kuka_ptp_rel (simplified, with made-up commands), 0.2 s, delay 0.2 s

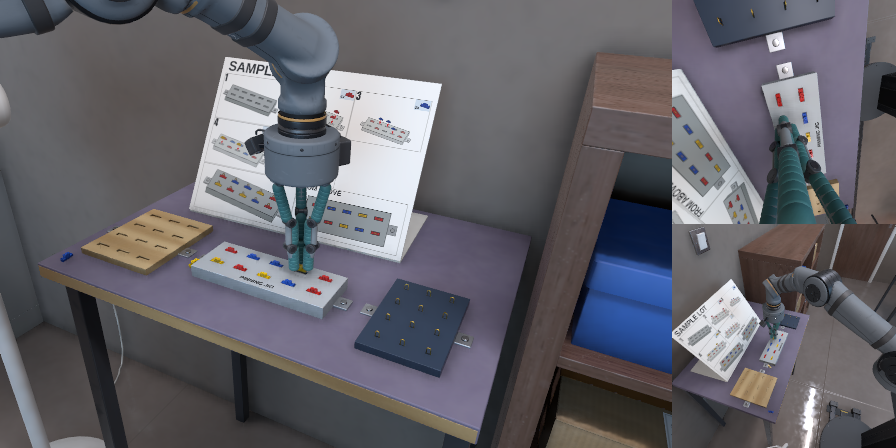R joints 11 17 68 53 -19 69 12, 653 -267 41, 0 0 -100, -86 -50 0, 8. Torso joints 773. Base. Camera 88 -580 441, 81 37 -46, 43 -90 4

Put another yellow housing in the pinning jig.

PTP_REL {A1 -0.03, A2 0.05, A3 0.35, A4 -0.02, A5 0.13, A6 -0.42, A7 0.13}
GRIP(6.2)
